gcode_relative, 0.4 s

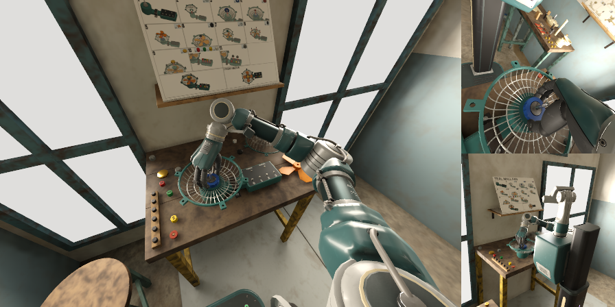R 410 -84 94, 0 0 -100, -56 83 0, 46, tips 15 16 124, 24 77 125, 6 76 125, -10 42 56, -22 40 52. Base. Head -21 43. Camera 71 -32 498, 71 -26 -66, -36 -93 -2

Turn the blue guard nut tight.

G91 G1 X-0.6 Y1.1 Z-2.0 A-0.5 B0.1 C-46.8 S30.7
M100 (ring) -0.9 1.7 -0.4
M100 (little) -0.3 0.8 -0.9
